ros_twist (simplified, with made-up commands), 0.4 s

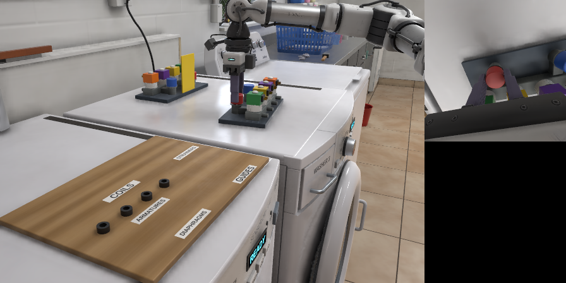R 744 -205 61, -1 0 -100, 14 -99 0, 33. Base. Camera 342 712 317, 43 -83 -36, -89 -46 0

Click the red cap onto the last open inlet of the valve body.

twist: {linear: {x: 0.002, y: -0.001, z: -0.024}, angular: {x: 0.00, y: 0.00, z: 0.00}}
gripper: {position: 0.021}
cmd_vel: {linear: {x: 0.000, y: 0.000}, angular: {z: 0.000}}
